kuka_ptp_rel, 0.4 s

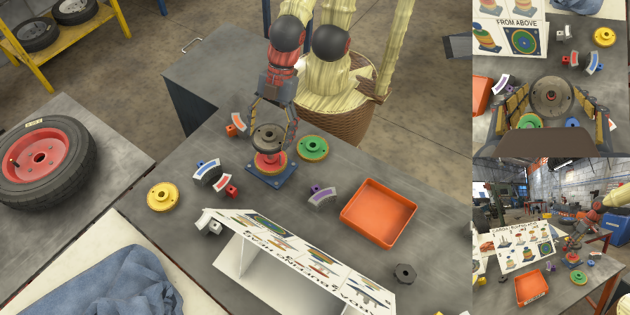R joints -9 -23 25 116 0 37 1, 491 74 162, 42 6 -90, 15 -99 0, 99. Torso joints 32. Camera 961 457 935, -38 -44 -81, -62 77 -12

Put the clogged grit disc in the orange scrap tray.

PTP_REL {A1 -6.14, A2 0.77, A3 -2.71, A4 -3.67, A5 -1.11, A6 5.82, A7 2.31}
GRIP(89.3)
